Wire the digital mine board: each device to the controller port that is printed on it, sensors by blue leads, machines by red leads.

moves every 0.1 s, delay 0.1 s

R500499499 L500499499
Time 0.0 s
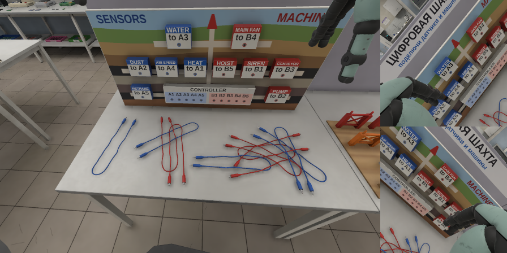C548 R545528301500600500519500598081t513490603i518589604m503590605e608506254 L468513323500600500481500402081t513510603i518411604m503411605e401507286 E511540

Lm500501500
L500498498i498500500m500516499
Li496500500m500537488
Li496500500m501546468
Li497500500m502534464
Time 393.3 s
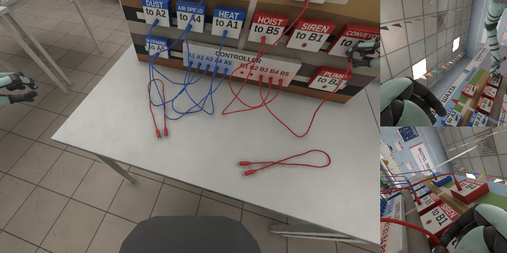C558 R611576349455571554433434532000t516531590i516544592m505538553e627532259 L424563306567550554438579503007t515474590i515447592m506464562e370577217 E500546

hold
hold
R503501506
R504502507
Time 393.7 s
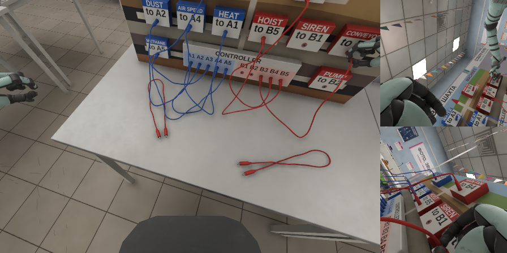C558 R611576350455571554433433532000t516531590i516544591m505538553e627532259 L424563306567550554438579503007t515474590i515447592m506464562e370577217 E500546

hold
hold
R502500502
R501499497
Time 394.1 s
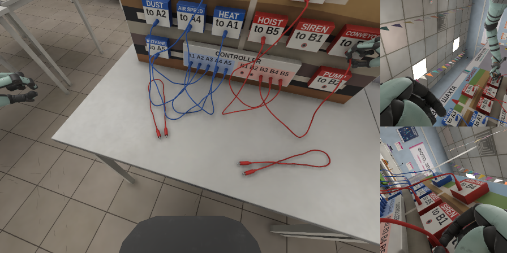C558 R612576350455571554433433532000t516531590i516544592m505538553e627532260 L424563307567550555438579503007t515474590i515447592m506464562e370577218 E500546

R500498497500500500500
hold
hold
R500498498
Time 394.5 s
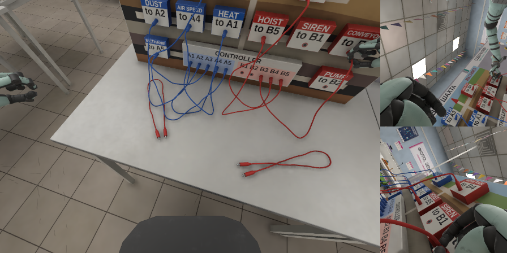C559 R611576348456571554433433532000t515531590i516544592m505538553e627531256 L423563306567551554438579503007t515474590i515447592m506464562e369577216 E500546

Rt501509496i502492495
Rt500506497i501494496
R500498498
R500498497
hold
Rt501507497
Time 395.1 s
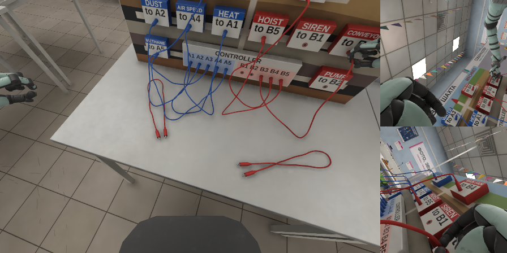C559 R611576347456571554433434532000t514532590i516545592m505538553e627531255 L423563306567551554438579503007t515474590i515447592m506464562e369577216 E500546

R499498498t502508496i502492495
Rt502509495i502491494
Rt502510495i502490494
Rt501508496i501493495m500500501
Rt501501498i500500497m500499505
Rt501495500i499507499m500499505
Rt501494500i499508499m500499507
Rt501494501i499508501m500500505
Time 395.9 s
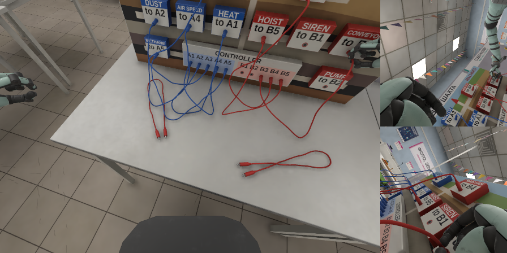C559 R611576347456571554433434532000t514530590i516547591m506537556e627531255 L423563306567551554438579503007t515474590i515447592m506464562e369577216 E500546

Rt500497501i499503501m500500504
Rt500499500i500501500
hold
R501493489500498499500
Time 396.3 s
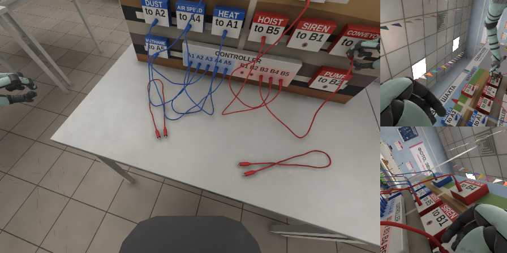C559 R611576347456571554433434532007t515525591i515554592m506536562e627531255 L423563306567551554438579503007t515474590i515447592m506464562e369577216 E500546

R502484475500495498500
R494483464500487495500
R482488458500478492500
R474495460500473490500
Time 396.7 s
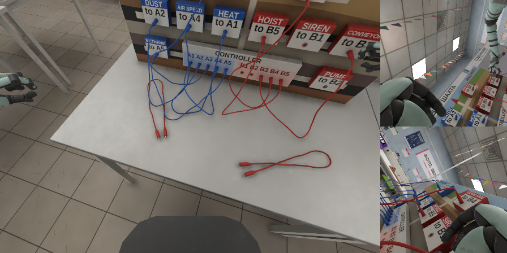C558 R609571336453574548425438522007t515525590i515554591m506536562e629528246 L423563306567550554438579503007t515474590i515447592m506464562e369577216 E500546

R469502466501471489500
R467506471502471489500
R466508473503470489500
R465510474505470490500
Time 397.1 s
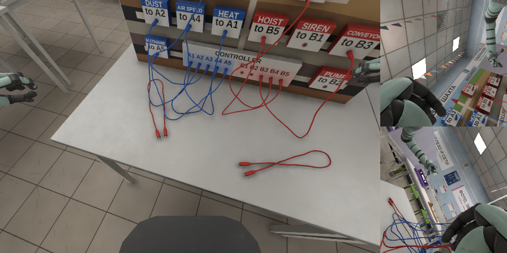C559 R597572322449580531414450491007t515525590i515554591m506536562e629527245 L423563306567551554438579503007t515474590i515447592m506464562e369577216 E500546

R465511476506471491500e494495515
R465513477507471492500e492493518
R464514477508470493500e492495518
R464515477508471494500
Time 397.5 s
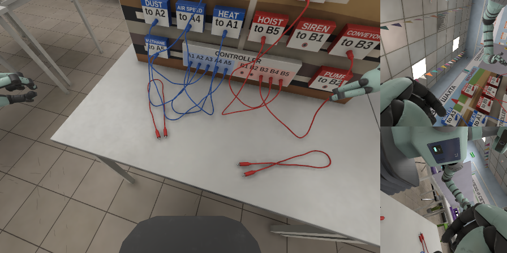C559 R580579310451586515424467444007t515525590i515554591m506536562e626524252 L423563306567551554438579503007t515474590i515447592m506464562e369577216 E500546

R465516478509472495500
R466518478510471496500
R466520479510471498500
R465524479510472499500
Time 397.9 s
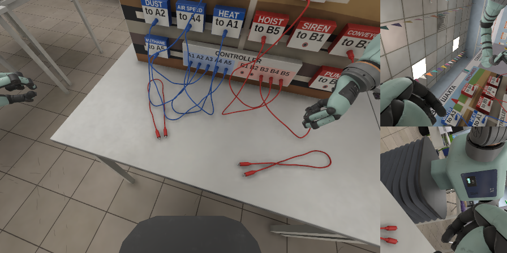C559 R566586301453588507450480416007t515525590i515554591m506536562e624524258 L423563306567551554438579503007t515474590i515447592m506464562e369577216 E500546

R466529479511472500500
R470535481510474501500e480506532
R475540484508479502500e479511532
R483538489505486501500
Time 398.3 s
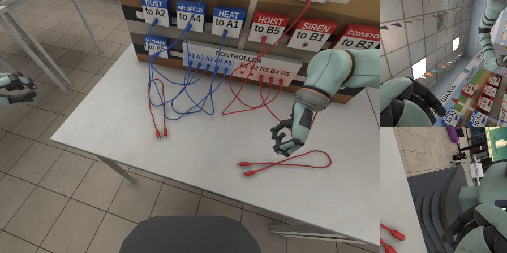C559 R551600292451587500490495401007t515525590i515554591m506536562e616526271 L423563306567551554438579503007t515474590i515447592m506464562e370577216 E500546

R492530494503493501500
R498517497
R501505498
hold
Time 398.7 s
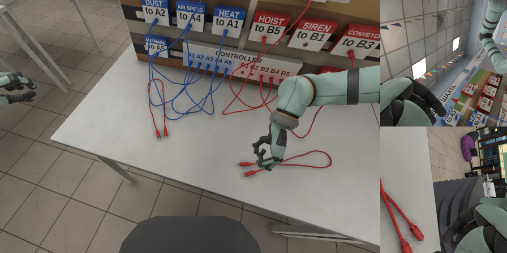C559 R546614289450587498504500400007t515525590i515554591m506536562e611531279 L423563306567551554438579503007t515474590i515447592m506464562e370577215 E500546

hold
hold
hold
R501499500
R501499501
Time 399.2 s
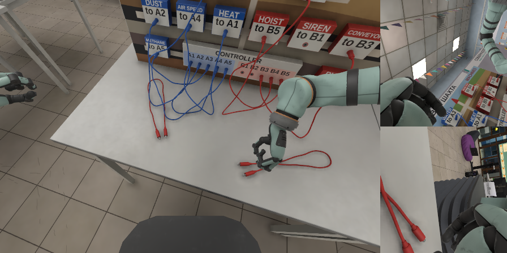C559 R546614289450587498504500400007t515525590i515554591m506536562e611531279 L423563306567550554438579503007t515474590i515447592m506464562e370577216 E500546

hold
hold
R501512499500499500500
R501525499
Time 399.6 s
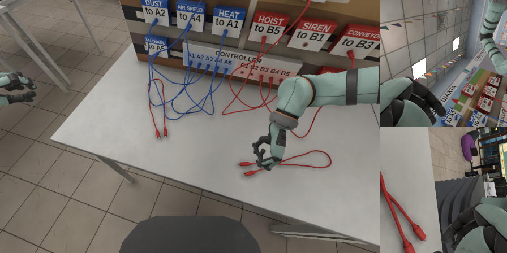C559 R546614289450587498504500400007t515525590i515554591m506536562e611531279 L423563306567550554438579503007t515474590i515447592m506464562e370577216 E500546

R501526499
R501521499
R501516498
R501511499
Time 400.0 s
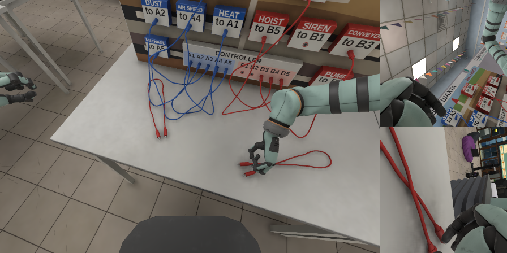C559 R547625289450587497505499400007t515525590i515554591m506536562e609538282 L423563306567551554438579503007t515474590i515447592m506464562e370577216 E500546

R501507499i500500501
R500503499t500505500i500496501
hold
Ri500496500
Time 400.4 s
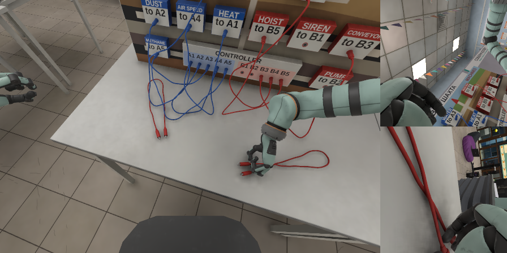C559 R547628289450587497505499400006t515526590i515553591m506536562e609540284 L423563306567550554438579503007t515474590i515447592m506464562e370577216 E500546

Ri501495500
Rt500502500
Rt500502500i501496500
Rt500503500i500495500
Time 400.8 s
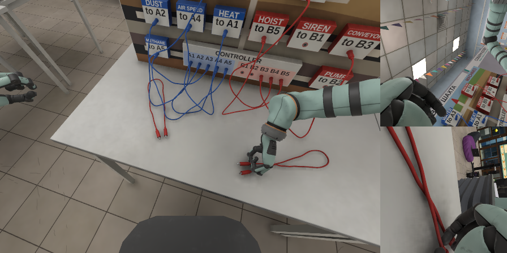C559 R547628289450587497505499400000t515531590i515549591m506536562e609540284 L423563306567550554438579503007t515474590i515447592m506464562e370577216 E500546

Rt500503500
Rt500501499i500498499
Rt501506496i501494496m500500498
Rt502511494i502490494m500500497
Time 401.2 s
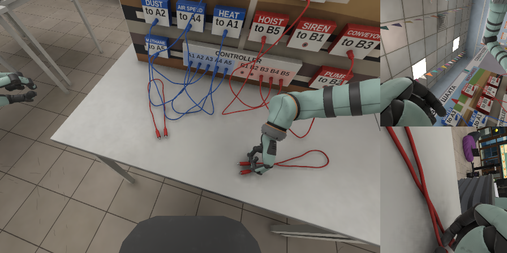C559 R547628289450587497505500400000t514532591i515547592m506536562e609540284 L423563306567550554438579503007t515474590i515447592m506464562e370577216 E500546

Rt502511494i502489494
R500495500m500500497
R501487500
R501476499m500500497e501483496
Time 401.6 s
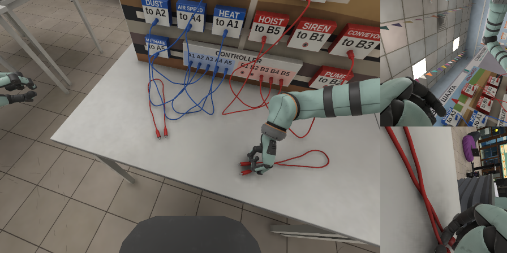C559 R547628289450587497505500400000t515533590i517546591m506536559e609540283 L424563306567550554438579503007t515474590i515447592m506464562e370577216 E500546

R501465498t500507496i500493496e505478491
R500462499t500506497i500494497m500500497e504480491
R500466499500499500500t500507496i500493496
R500476499t501508496i501492496m500500498
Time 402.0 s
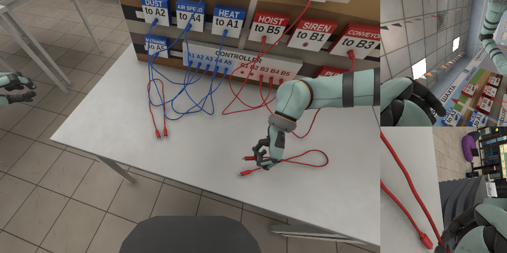C559 R547615289450587498505500400000t515533590i516546591m506536556e611531279 L423563306567550554438579503007t515474590i515447592m506464562e370577216 E500546

R500489499t501509495i501491495m500501498
Rt502511494i502490494
Rt501509495i500491495m500501499
R501499499t500505497i498495497
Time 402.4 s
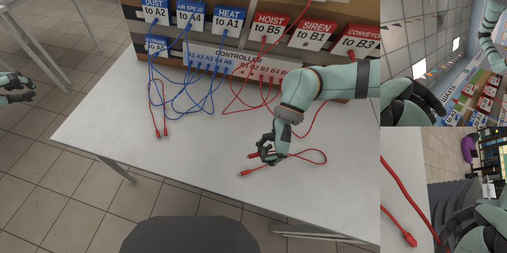C559 R547608289450587497506500400000t515533590i517546591m506537553e612528277 L423563306567550554438579503007t515474590i515447592m506464562e370577216 E500546

Rt501504498i501495498
hold
R501493500500502500500 L501499500
R503476501500505500500 L503499501
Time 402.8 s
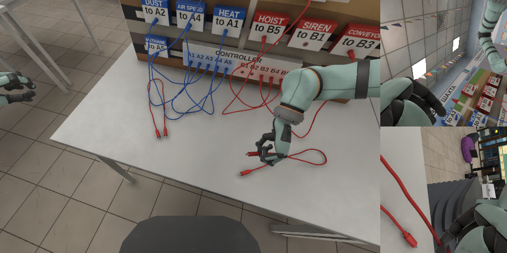C559 R547608289450587497505500400000t514532590i516546591m506538553e612527277 L423563306567550554438579503007t515474590i515447592m506464562e370577216 E500546

R506462504499511499500 L505498503501500500500
R510461510499521499500t501506497 L506498505
R513468515498528499500t501507496i501493496 L508500506501500500500
R514477517497530499500t502509496 L510500508502500500500
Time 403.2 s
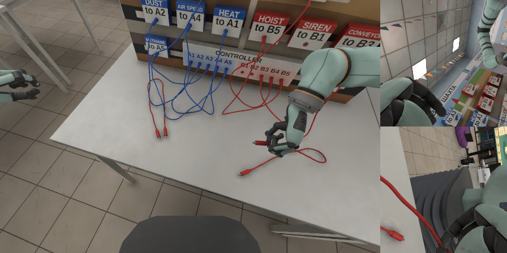C559 R549595292452587506486499401000t514532590i516546592m506538553e617523268 L425563308567550555438579504007t515474590i515447592m506464562e370577218 E500546

R514485519497531499500t502510495i502491495 L510500510
R513490520498531499500t502511494i502490494e510498480 L510500511501500500500
R513494521498531499500t502509495i502492495e507498484 L510500511502500500500
R512497522497531500500t501505498i501495498 L510500511502500499500
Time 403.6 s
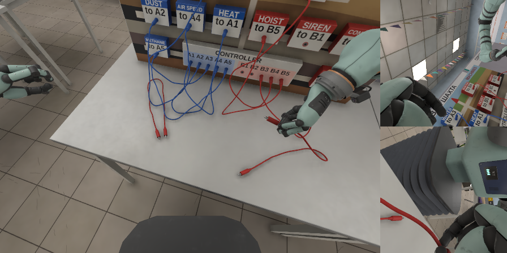C559 R556588303462589525438496422000t514533590i516546591m506538553e624522256 L430564313568548556439579506007t515474590i515447592m506464562e370579225 E500546

R511499524497531500500 L511500511
R511501526498531500500t501506497i499494497 L511500510501500500500
R510503528498531501500t501508496i500493496 L510500510502500500500
R509506530498531501500t501509495i501492495 L510499509502500500500
